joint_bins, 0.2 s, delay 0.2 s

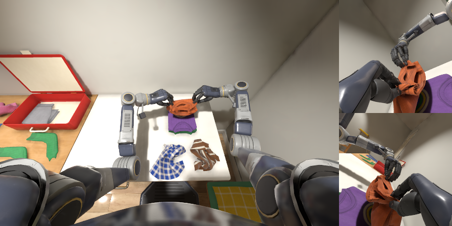R joints 26 46 -15 49 86 -102 -89, 550 -155 924, 4 61 -79, 4 79 61, 1, tips 15 38 125, 22 53 126, 4 55 125, -12 48 122, -28 49 109. L joints -15 26 20 81 63 -80 -72, 534 -8 923, 21 -58 -79, -27 74 -61, 0, tips 13 -38 125, 22 -52 126, 4 -51 125, -13 -47 121, -28 -49 109. Torso joints 580. Base. Head 0 54. Camera 107 -1 1431, 58 0 -82, 0 -100 0

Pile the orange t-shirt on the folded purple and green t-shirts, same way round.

131 119 128 138 126 129 130 0 128 128 128 128 128 128 128 128 128 128 128 128 128 128 128 128 125 128 128 131 126 124 0 128 128 128 128 128 128 128 128 128 128 128 128 128 128 128 128 128 128 128 128 128
